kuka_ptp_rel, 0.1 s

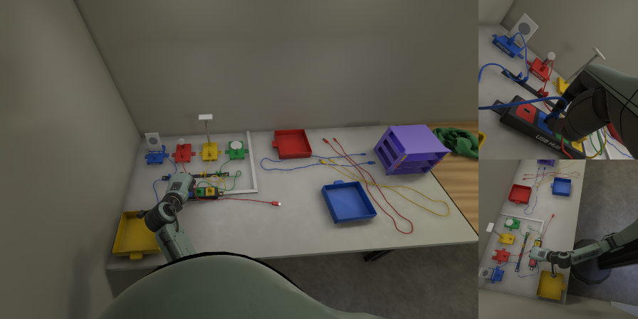R joints -18 -1 107 -40 -63 39, 611 46 64, 29 -22 -93, 89 -29 34, 0, tips 20 42 148, 22 67 151, 8 53 79, -14 51 71. Torso joints 674. Base. Head -17 51. Camera 102 -22 848, 60 -18 -78, -29 -96 0

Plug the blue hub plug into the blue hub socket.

GRIP(0.2)
